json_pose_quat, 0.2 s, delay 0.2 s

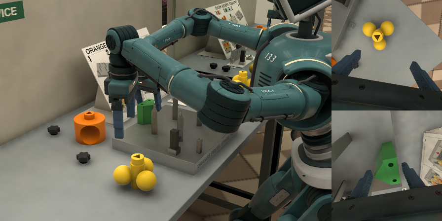R 491 -74 103, -10 -24 -97, 92 -39 1, 65. L 481 296 209, 0 0 -100, 0 100 0, 110. Base. Camera 248 1187 644, 13 -91 -40, -99 -15 1
{"right": {"position": [0.491, -0.074, 0.103], "rotation": [0.074, 0.828, 0.546, -0.108], "gripper": 0.065}, "left": {"position": [0.481, 0.296, 0.209], "rotation": [0.000, 0.001, -1.000, 0.000], "gripper": 0.110}, "base": [0.000, 0.000, 0.000]}

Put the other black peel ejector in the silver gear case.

{"right": {"position": [0.489, -0.098, 0.159], "rotation": [0.063, 0.830, 0.547, -0.090]}, "left": {"position": [0.480, 0.296, 0.209]}}
